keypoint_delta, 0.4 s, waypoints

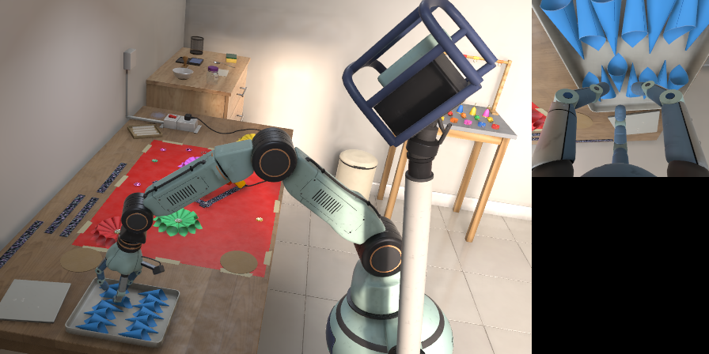R -273 917 1071, -22 98 3, -64 -12 -76, 37, tips 0 -26 147, 23 14 147, -23 13 147. Base. Camera 1722, 6 45 89, 99 -13 0

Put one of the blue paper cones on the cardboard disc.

R499502499504500504498499498t500500500i500500500m500501500
